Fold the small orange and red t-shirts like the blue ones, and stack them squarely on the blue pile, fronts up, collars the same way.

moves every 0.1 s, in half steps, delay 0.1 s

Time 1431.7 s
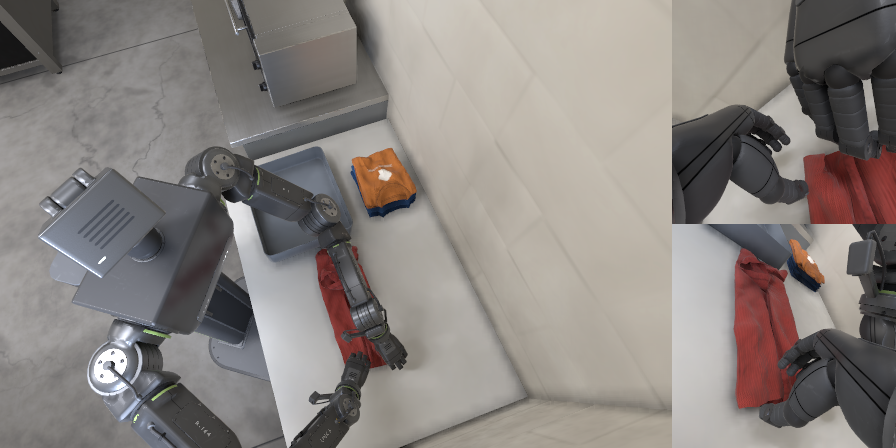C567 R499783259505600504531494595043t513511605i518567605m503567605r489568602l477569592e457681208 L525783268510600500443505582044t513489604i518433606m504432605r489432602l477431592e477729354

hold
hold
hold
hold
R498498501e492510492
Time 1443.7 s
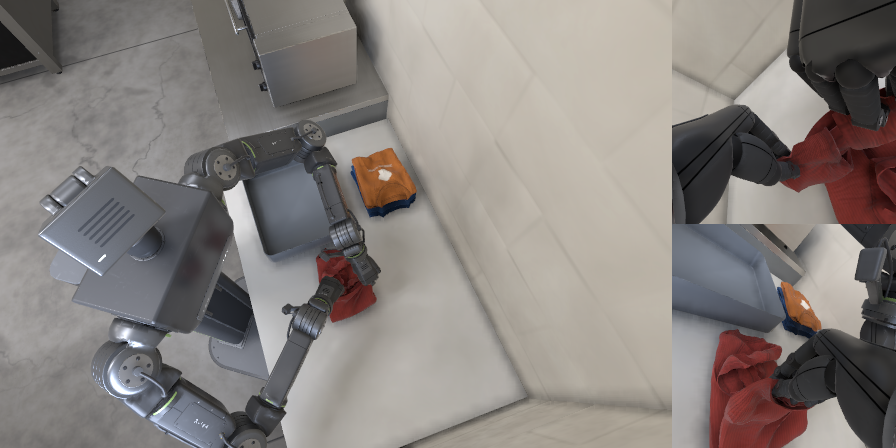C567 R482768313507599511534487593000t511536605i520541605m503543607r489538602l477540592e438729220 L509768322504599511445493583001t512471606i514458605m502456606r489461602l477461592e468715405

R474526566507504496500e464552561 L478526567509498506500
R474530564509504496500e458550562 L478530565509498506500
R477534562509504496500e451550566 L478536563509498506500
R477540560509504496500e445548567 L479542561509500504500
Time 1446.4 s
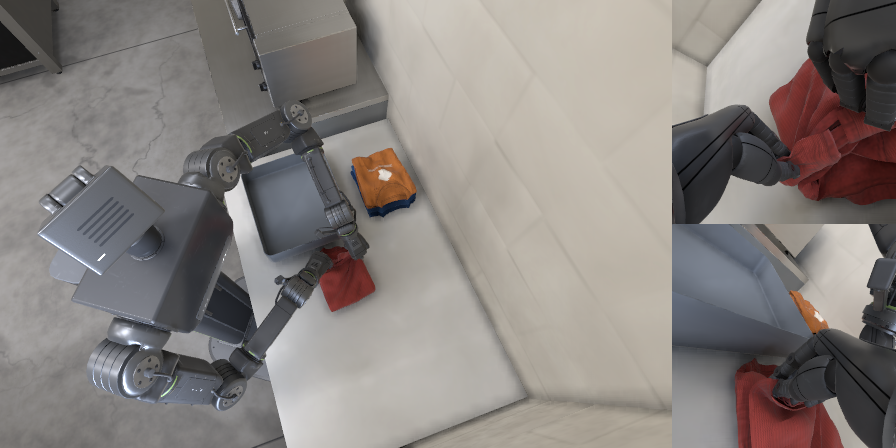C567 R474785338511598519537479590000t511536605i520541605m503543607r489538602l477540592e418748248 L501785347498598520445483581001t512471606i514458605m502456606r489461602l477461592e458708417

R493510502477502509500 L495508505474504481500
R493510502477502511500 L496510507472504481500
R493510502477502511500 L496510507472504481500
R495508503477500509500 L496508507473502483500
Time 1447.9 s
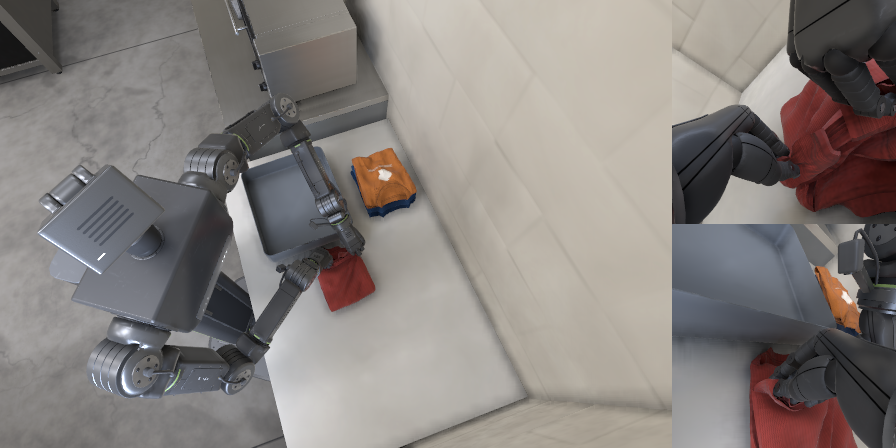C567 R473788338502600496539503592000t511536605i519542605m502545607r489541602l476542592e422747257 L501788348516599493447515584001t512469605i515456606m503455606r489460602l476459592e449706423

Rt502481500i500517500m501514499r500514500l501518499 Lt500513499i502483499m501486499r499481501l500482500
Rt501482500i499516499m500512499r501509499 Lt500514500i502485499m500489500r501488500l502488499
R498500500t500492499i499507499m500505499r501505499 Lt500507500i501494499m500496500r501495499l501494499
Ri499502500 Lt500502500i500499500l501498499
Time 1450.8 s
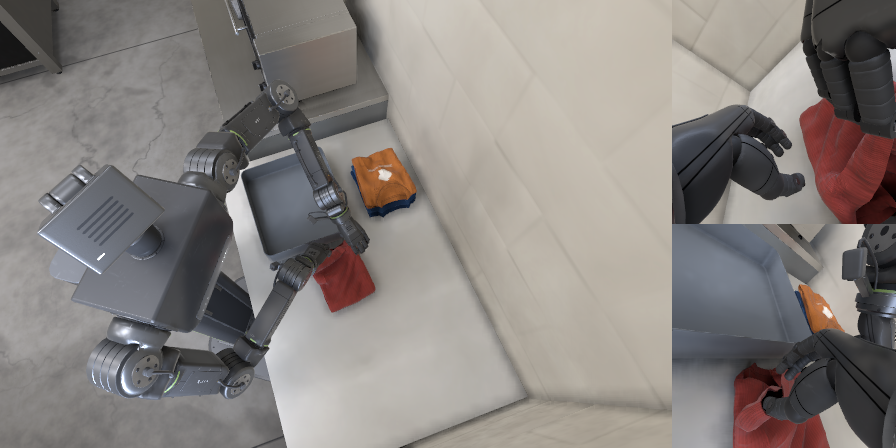C567 R471775339505600502539496592029t513519604i517560605m503561605r489560602l477562592e423747254 L501775349514599496443511582029t513481604i518439605m503440605r489439602l477438591e449698426

R493486504507504498500 L533484448504500501500
R493484504507504498500 L540480438503500503500
R493484504507506498500 L543480434503500503500
R493482504507506496500 L543480432505500503500e550538455
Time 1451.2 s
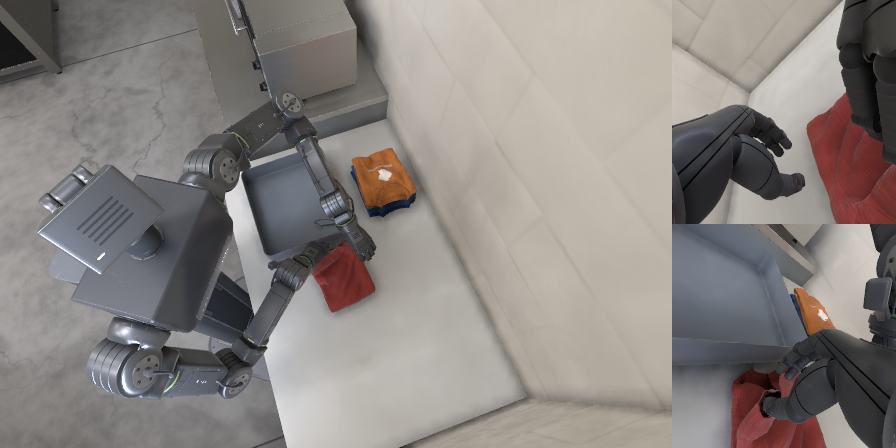C567 R471773339506600505540493591029t513519604i517560605m503561605r489560602l477562592e421748254 L507773341513599498443509582029t513481604i518439605m503440605r489439602l477438591e453703422

R492482506507506496500 L543480432
R492484506507504496500 L543478432504500501500
R492484506509504498500 L543478434504500501500
R493486504507504498500 L537480443504500501500
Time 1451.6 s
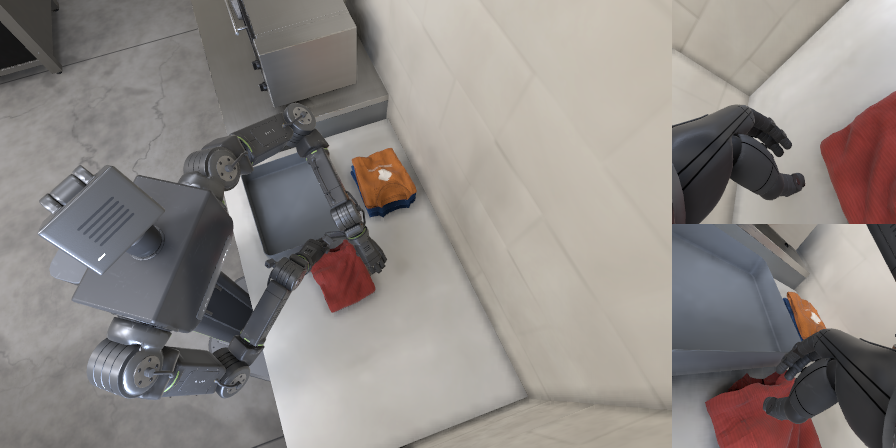C567 R470771341508599509543488590029t513519604i517560605m503561605r489560602l477562592e419748255 L514770331511599500443507582029t513481604i518439605m503440605r489439602l477438591e461709415

R493488502 L528484453
R494492501502502499500 L515490471
hold
L501498494
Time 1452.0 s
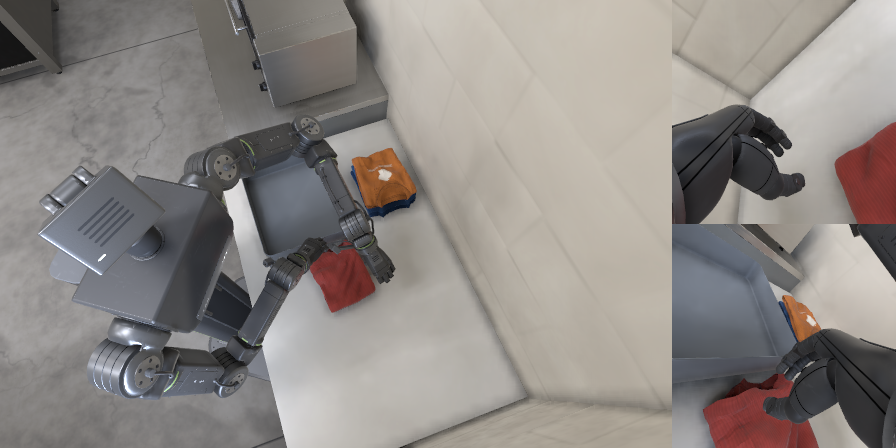C567 R470769341509599511544486589029t513519604i517560605m503561605r489560602l477562592e418749255 L518768324511599501443505582029t513481604i518439605m503440605r489439602l477438591e466713408

hold
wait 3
R496498501502498499500
R490494508507492498500
R481486518513482497500e497500497
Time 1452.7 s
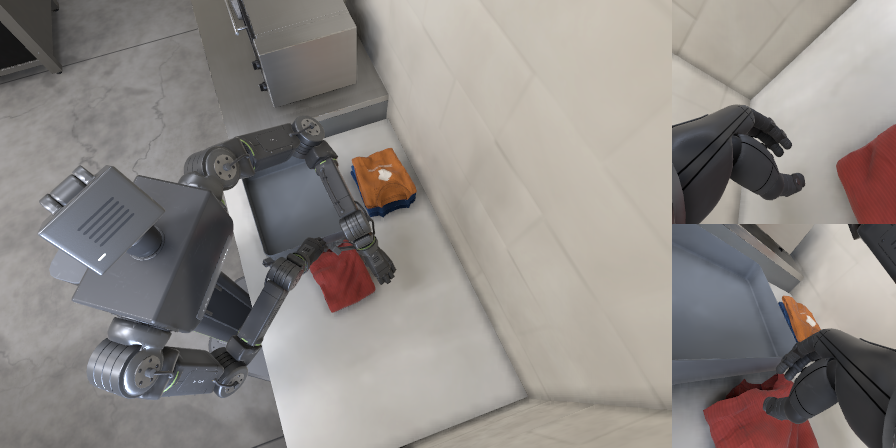C567 R469769341509599512544485589029t513519604i517560605m503561605r489560602l477562592e418749255 L519768324511599501443505582029t513481604i518439605m503440605r489439602l477438591e467713408

R470478530522472495500
R459466539531462491500
R452454546542456488500
R445438548553454486500e504498474
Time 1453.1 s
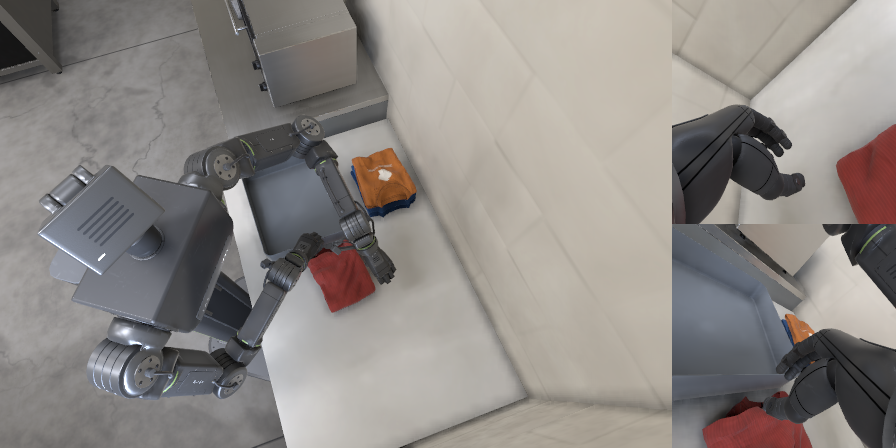C567 R465766347510596525530474592029t513519604i517560605m503561605r489560602l477562592e418749253 L519768324511599501443505582029t513481604i518439605m503440605r489439602l477438591e467713408

R443422546563454485500e503498472
R445406540572460483500e501498469
R454392530579472480500e505496464
R470384515582486483500e506494460
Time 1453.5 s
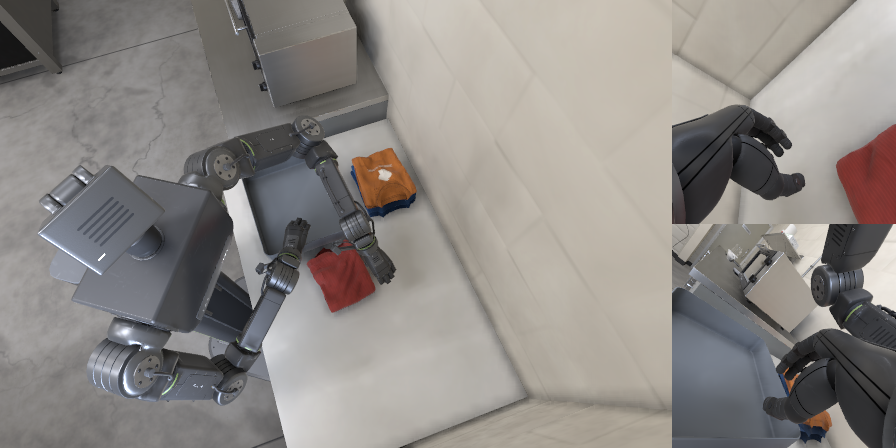C567 R458755354508585552507448585029t513519604i517560605m503561605r489560602l477562592e418749250 L519768324511599501443505582029t513481604i518439605m503440605r489439602l477438591e467713408

R492384498581504487500e507492456
R519392482576520494500e507492456
R545412466565538502500e507490454
R567442455547552511500e505490456
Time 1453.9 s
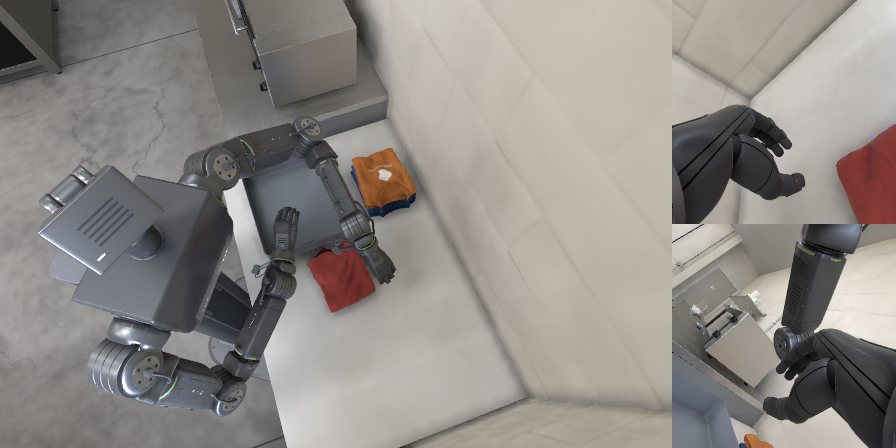C567 R455737357512555583499417555029t513519604i517560605m503561605r489560602l477562592e418748244 L519768324511599501443505582029t513481604i518439605m503440605r489439602l477438591e467713408

R581480446526562521500e504490458
R585520438505564530500e500490459
R578562435483562537500e497490460
R559598434463552542500e497490460
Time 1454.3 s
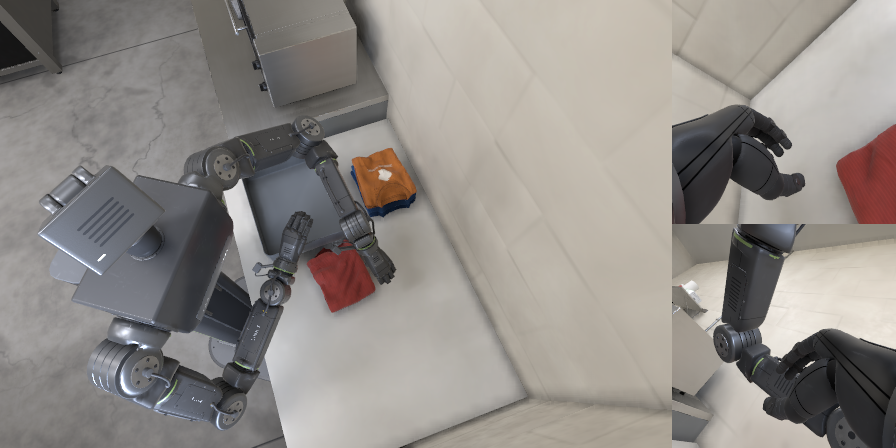C567 R467730350533539586519408535029t513519604i517560605m503561605r489560602l477562592e420746237 L519768324511599501443505582029t513481604i518439605m503440605r489439602l477438591e467713408

R539618433448542543500e501486461
R519624431436528542500e508484461
R503616431433514537500e513480462
R488602431432502533500e519478464
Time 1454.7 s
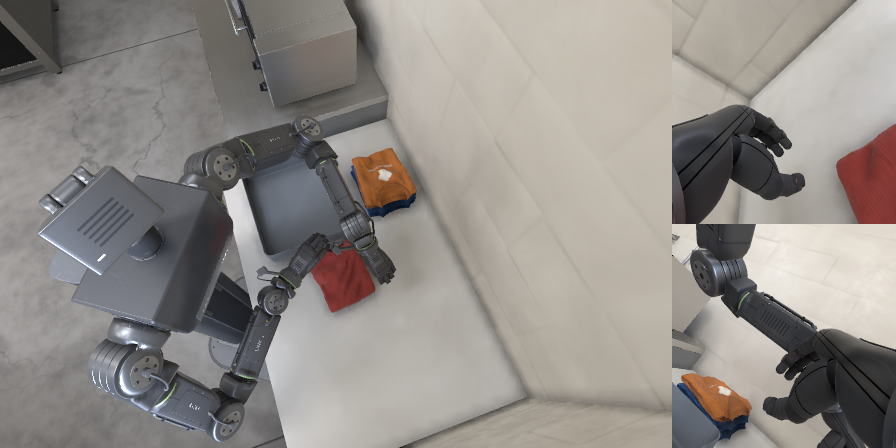C567 R476747339541564565548425545029t513519604i517560605m503561605r489560602l477562592e419744231 L519768324511599501443505582029t513481604i518439605m503440605r489439602l477438591e467713408

R478584437438492528500e521478466
R471568443446488526500e519480472
R468552453455484522500e518484478
R470538464465486518500e514486483
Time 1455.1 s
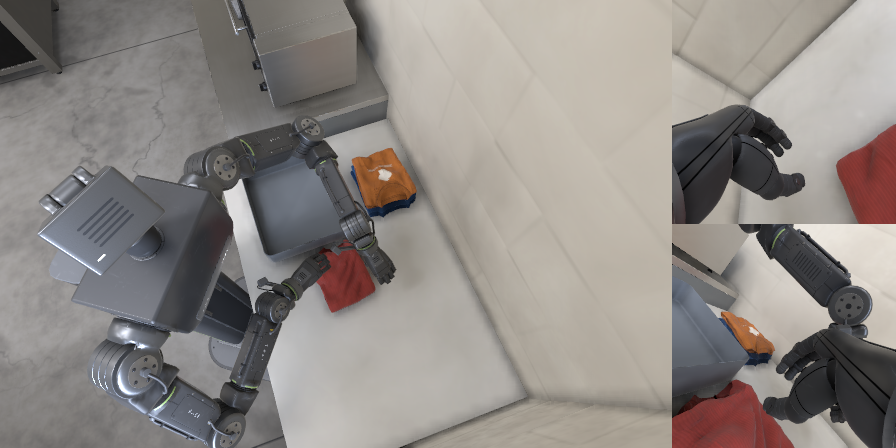C567 R473762328528588539558452566029t513519604i517560605m503561605r489560602l477562592e422741225 L519768324511599501443505582029t513481604i518439605m503440605r489439602l477438591e467713408

R478526474476488513500e511490488
R485514484
R492506492493496502500
hold
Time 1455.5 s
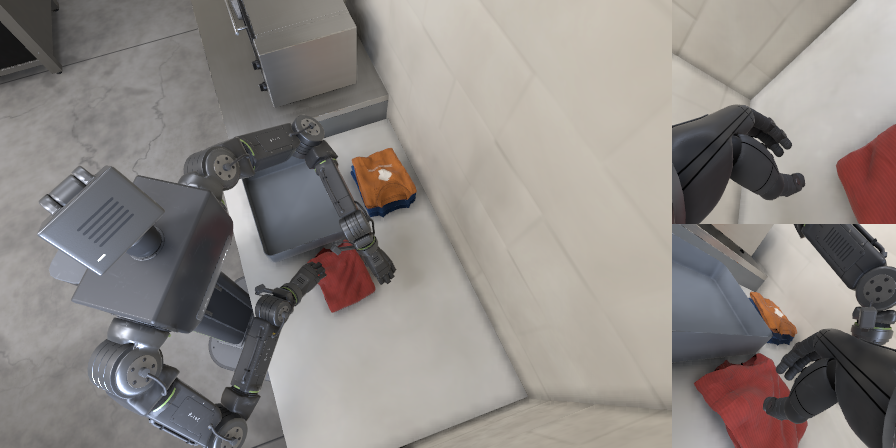C567 R469768323518595526556468576029t513519604i517560605m503561605r489560602l477562592e423739223 L519768324511599501443505582029t513481604i518439605m503440605r489439602l477438591e467713408

hold
hold
R496506507498504501500t500496500i500504500m500503500r500504500l500504500
R494514517497508503500
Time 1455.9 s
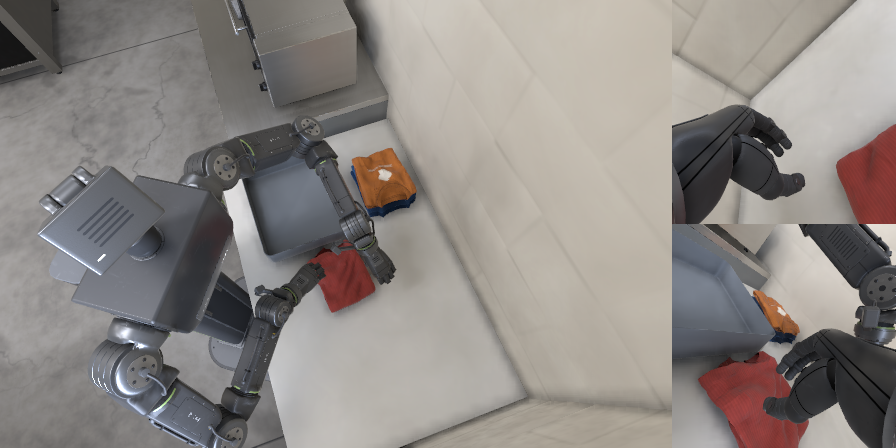C567 R469768323518595525556470577030t513518604i517561605m503561605r489561602l477563592e423739223 L519768324511599501443505582029t513481604i518439605m503440605r489439602l477438591e467713408

R489526530492514508500
R486534540489520510500t500498500
R482540547487524511500
R481542551486524513500
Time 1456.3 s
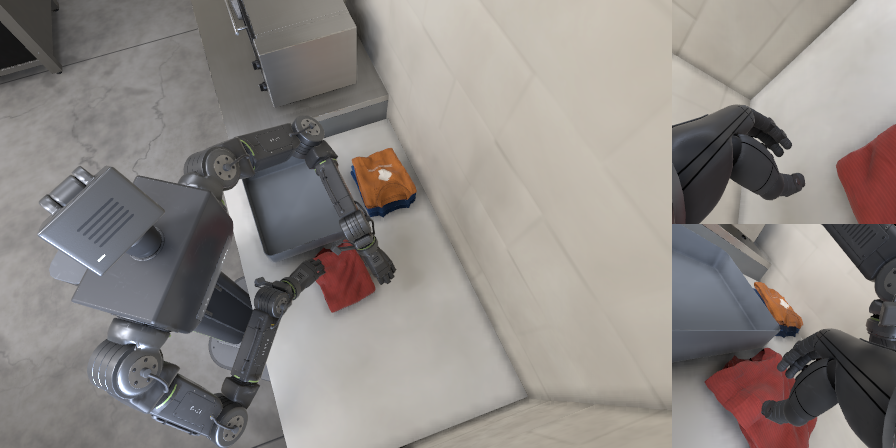C567 R467773328515597518564476573036t512515604i517564605m503564605r489564602l477566592e421744232 L519768324511599501443505582029t513481604i518439605m503440605r489439602l477438591e467713408

R481542551486524513500
R482542549486524513500
R485536544487520509500
R488528534490516508500
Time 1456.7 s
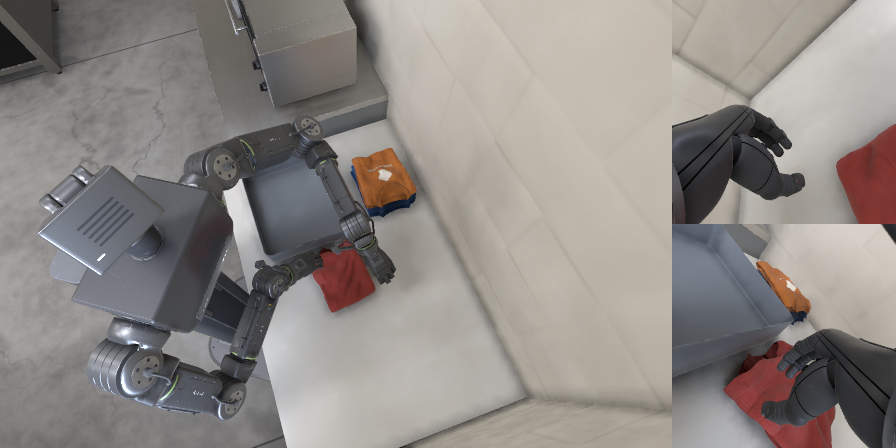C567 R465779335510599511573485567037t512515604i517564605m503564605r489564602l477566592e418747242 L519768324511599501443505582029t513481604i518439605m503440605r489439602l477438591e467713408

R491518520495510505500
hold
hold
hold
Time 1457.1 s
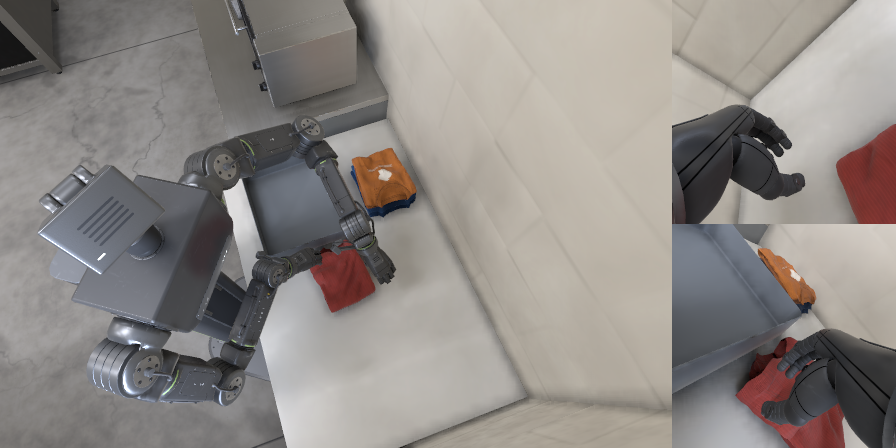C567 R464782338508599507577489563037t512515604i517564605m503564605r489564602l477566592e417749250 L519768324511599501443505582029t513481604i518439605m503440605r489439602l477438591e467713408

hold
R500500502500494500500
R503500503498488500500
R509500506498476501500
R513500507495468503500
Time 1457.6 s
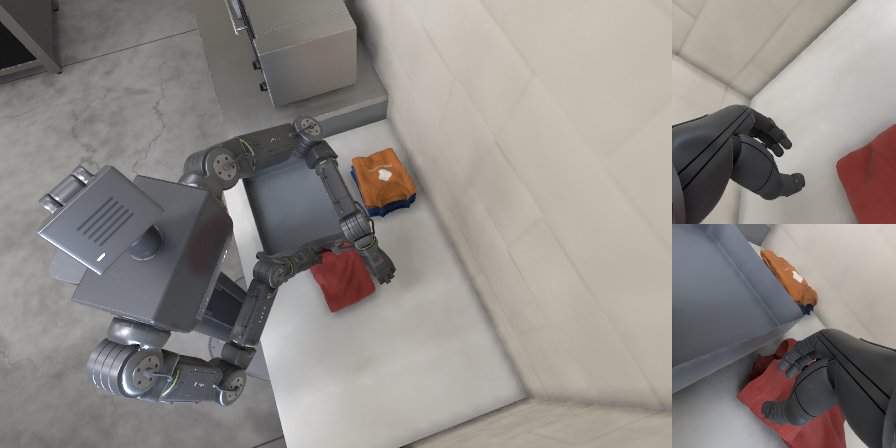C567 R464782339508599507575490566037t512515604i517564605m503564605r489564602l477566592e417749250 L519768324511599501443505582029t513481604i518439605m503440605r489439602l477438591e467713408

R516500510495462503500
R516500510495458503500
R516502510495458503500
R514502510497458503500
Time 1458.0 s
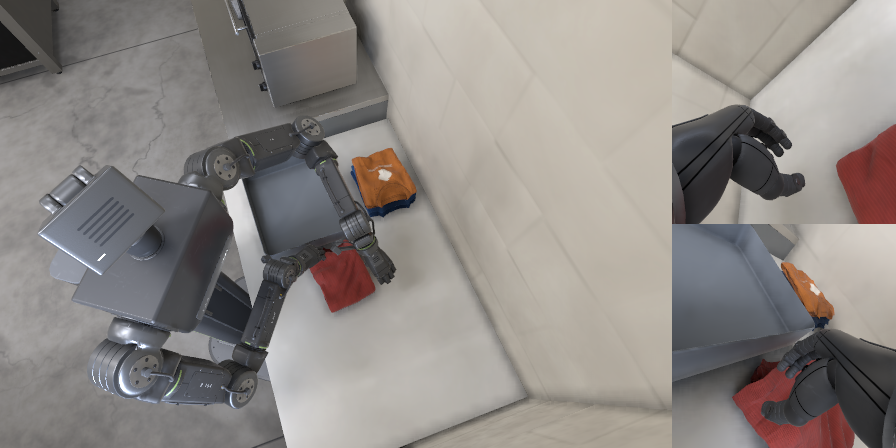C567 R467783340505600505560493579037t512515604i517564605m503564605r489564602l477566592e425746248 L519768324511599501443505582029t513481604i518439605m503440605r489439602l477438591e467713408

R512504509497458503500e567466496
R512506509497458503500
R512514509495460503500
R510524509493462502500
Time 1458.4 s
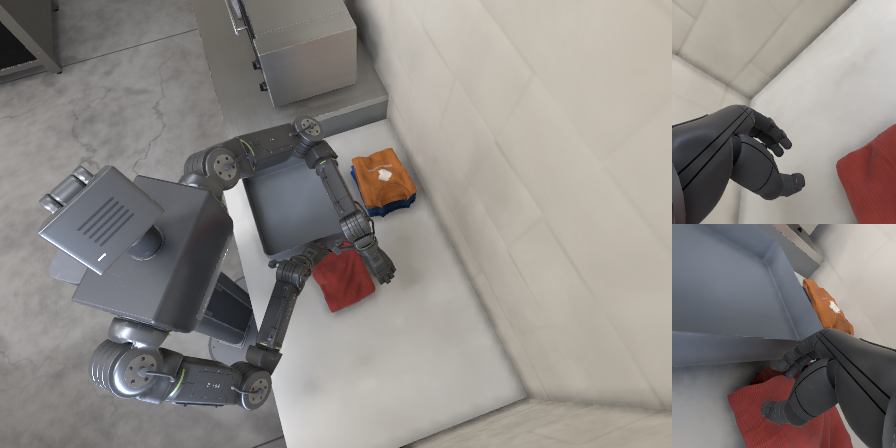C567 R469784342502600504541495591037t512515604i517564605m503564605r489564602l477566592e435741248 L519768324511599501443505582029t513481604i518439605m503440605r489439602l477438591e467713408

R511532507493468502500
R507536506495472503500
R505534503498480501500
R503528503498484501500
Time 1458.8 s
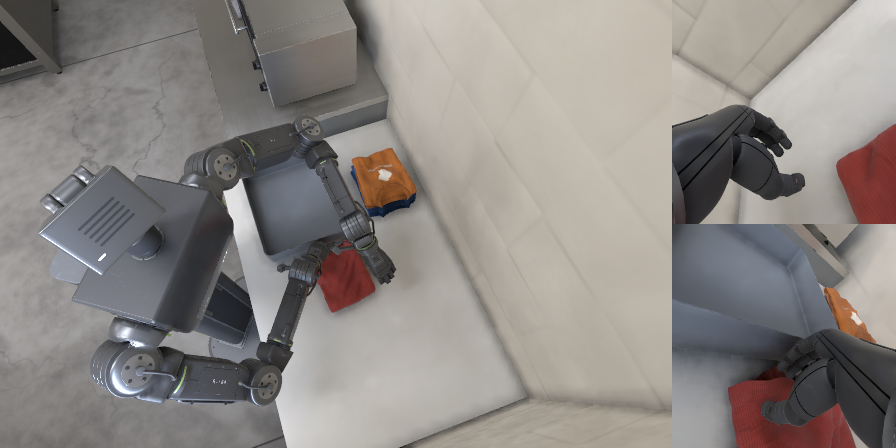C567 R470789343500600501524499597037t512515604i517564605m503564605r489564602l477566592e442737250 L519768324511599501443505582029t513481604i518439605m503440605r489439602l477438591e467713408

R501518502
hold
hold
hold
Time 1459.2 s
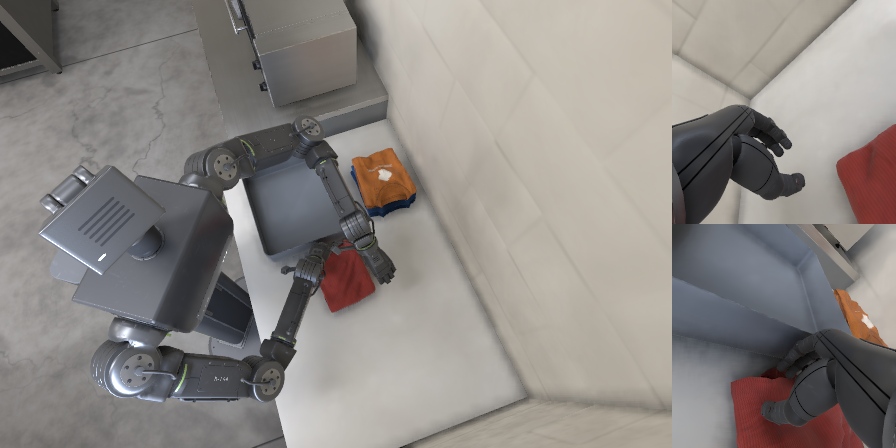C567 R471792344500600500519500598037t512515604i517564605m503564605r489564602l477566592e444736252 L519768324511599501443505582029t513481604i518439605m503440605r489439602l477438591e467713408

hold
Rt500505500i500495500m500496500r500495500l500495500
hold
Rt500505500i500495500m500496500r500495500l500495500
Rt500505500i500495500m500496500r500495500l500495500
Rt500504500i500495500m500496500r500495500l500495500
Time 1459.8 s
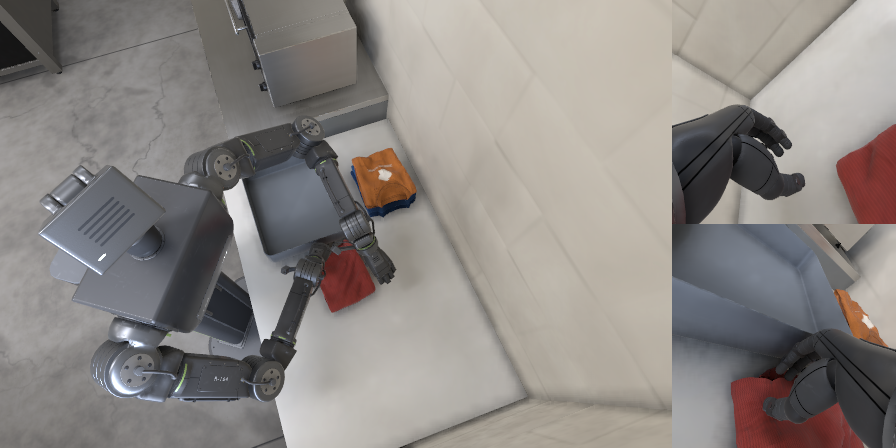C567 R471792344500600500519500598028t513519604i517559605m503560605r489559602l477561592e444736252 L519768324511599501443505582029t513481604i518439605m503440605r489439602l477438591e467713408

Rt500504500i500495500m500496500r500495500l500495500
Rt500504500i500495500m500496500r500495500l500495500
Rt500504500i500495500m500496500r500495500l500495500
Rt500505500i500495500m500496500r500495500l500495500
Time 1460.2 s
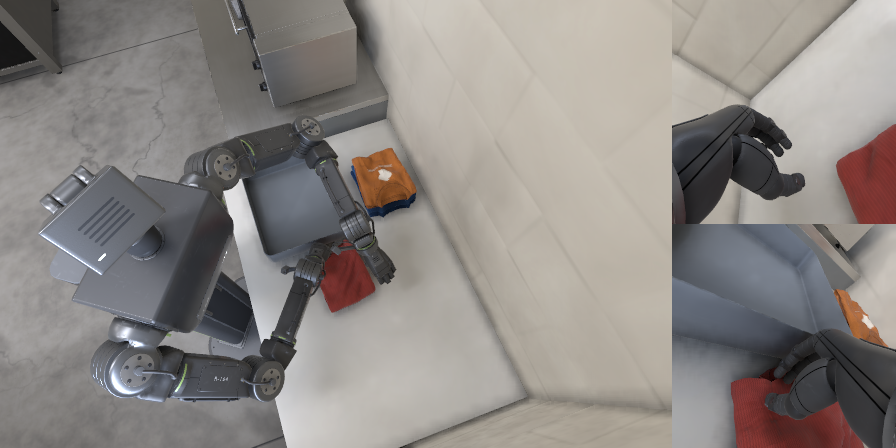C567 R471792344500600500519500598018t513524605i517553605m503555605r489553602l477555592e444736252 L519768324511599501443505582029t513481604i518439605m503440605r489439602l477438591e467713408

Rt500505500i500495500m500496500r500495500l500495500
Rt500505500i500495500m500496500r500495500l500495500
Rt500505500i500494500m500495500r500495500l500495500
Rt500505500i500494500m500495500r500495500l500495500
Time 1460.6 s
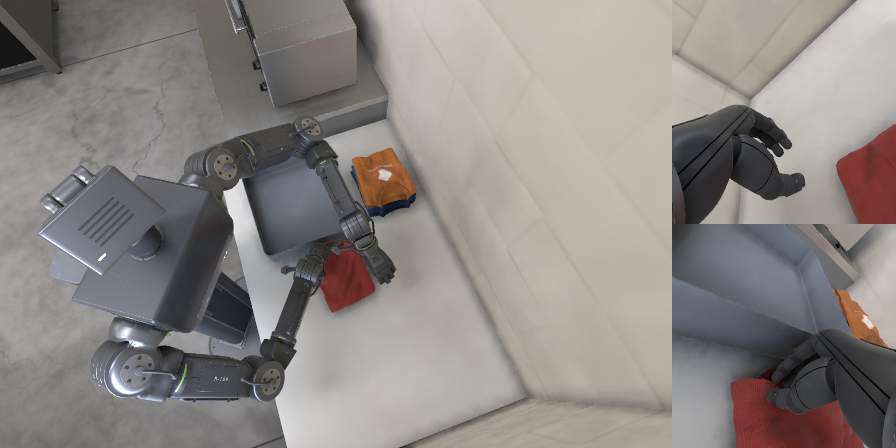C567 R471792344500600500519500598005t513530605i517546606m503549605r489546602l477548592e444736252 L519768324511599501443505582029t513481604i518439605m503440605r489439602l477438591e467713408

Rt500505500i500494499m500495500r500495500l500495500
Rt500505500i500494498m500495500r500495500l500495500
Rt500506499m500495500r500496500l500496500
Rt500508499m500495500
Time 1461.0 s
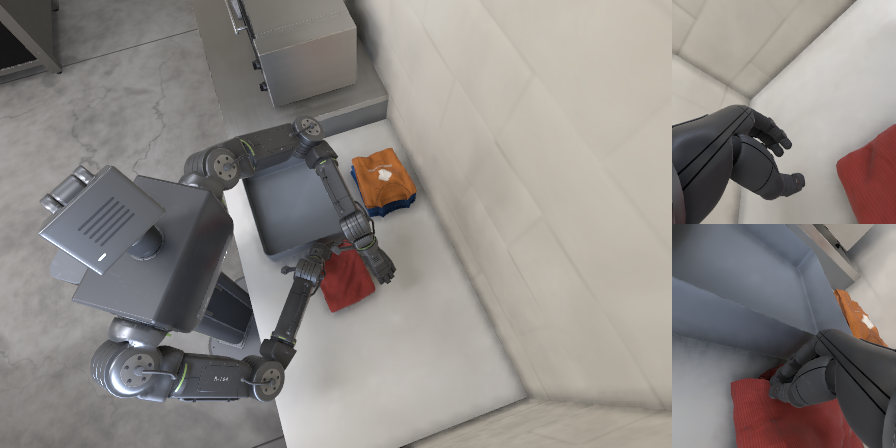C567 R471792344500600500519500598000t512533605i518542605m503544605r489541602l477543592e444736252 L519768324511599501443505582029t513481604i518439605m503440605r489439602l477438591e467713408

Ri500499500m500499500
Rt501512496i499494498m500498499
Rt503522492i498487495m501494497
Rt503527488i498484493m501492496
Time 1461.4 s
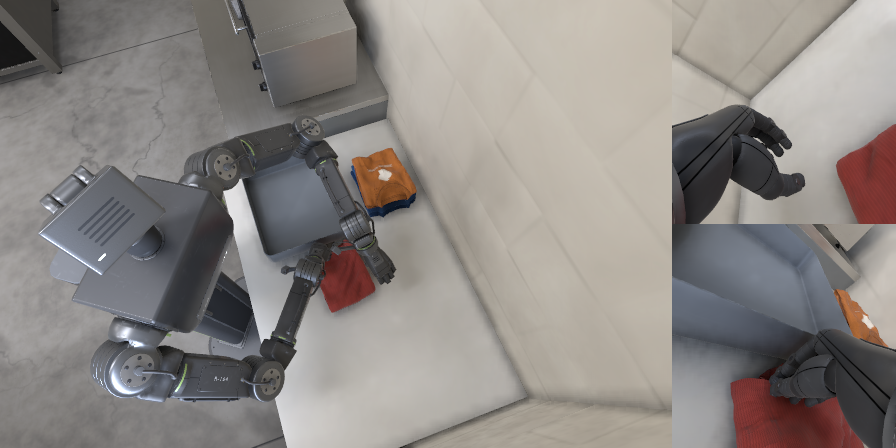C567 R471792344500600500519500598000t512537605i518543606m503542606r489539602l477540592e444736252 L519768324511599501443505582029t513481604i518439605m503440605r489439602l477438591e467713408

hold
hold
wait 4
Rt501500500i500499499m500500499r500501500
Rt501498500i499500500r500504500l500504500
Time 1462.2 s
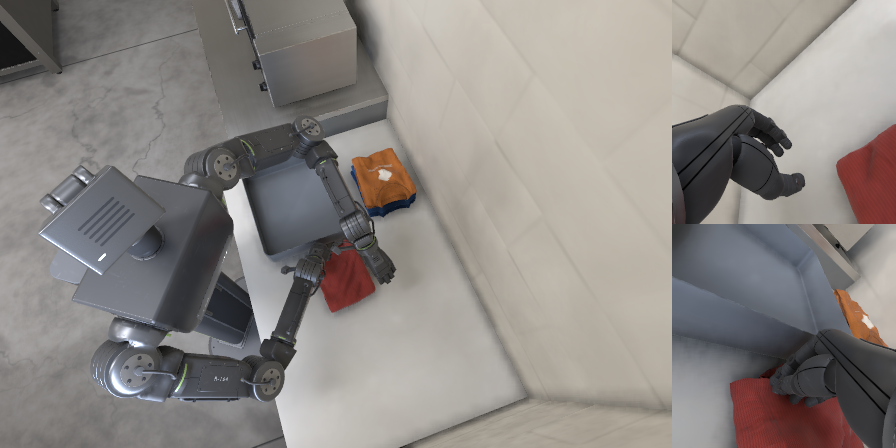C567 R471792344500600500519500598000t511539605i518542605m504541606r489538602l477540592e444736252 L519768324511599501443505582029t513481604i518439605m503440605r489439602l477438591e467713408

Rt504525489i498484493m500492496r500499500l500499500
Rl500499500
Rt504525489
hold
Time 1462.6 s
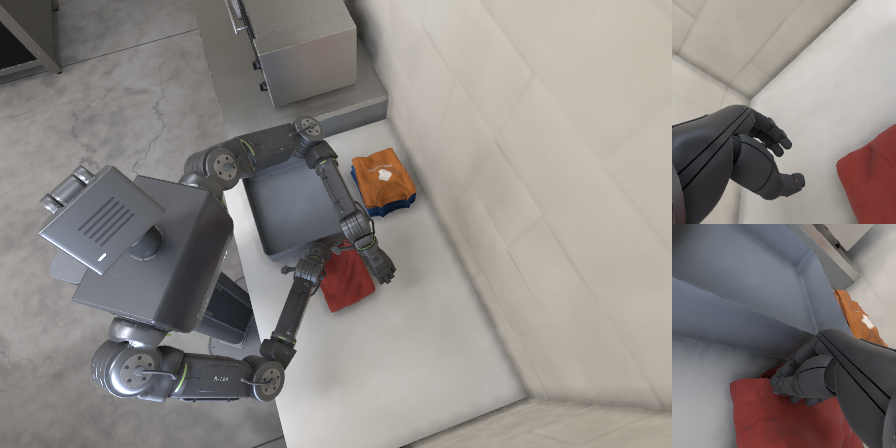C567 R471792344500600500519500598000t510540604i517542605m503541606r489539603l476540592e444736252 L519768324511599501443505582029t513481604i518439605m503440605r489439602l477438591e467713408

hold
R498496500
R498492501t503497500i501500500m501501500r500504500l500504500
R499486506
R500480508t502498500
R502478511t502507497i499494498m501498498
